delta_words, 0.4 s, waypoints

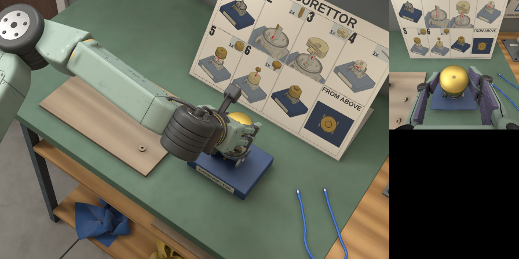R 138 860 661, 43 67 60, 81 0 -58, 61. Base. Camera 1014, 5 80 60, 100 -6 0

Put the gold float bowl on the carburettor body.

R right 1 down 9 near 1 cw 1 close 8 B500500500
